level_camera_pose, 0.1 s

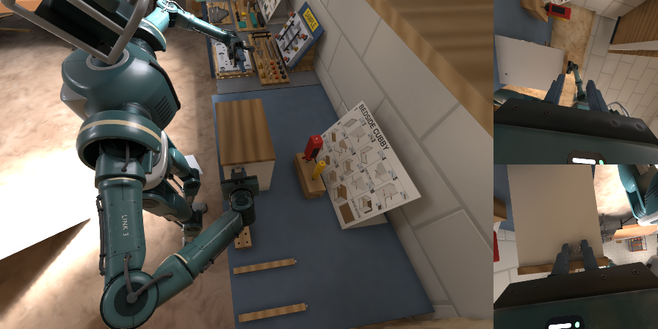R -23 674 392, -9 51 86, -99 6 -14, 22. L -10 611 898, 29 -2 -96, -1 -100 1, 42. Base. Camera 1712, 1 85 53, 100 -1 0
R494668348491551586401506486022 L498653475529498404499400501042 B500500500

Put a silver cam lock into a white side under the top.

R495668346491551586401506486000
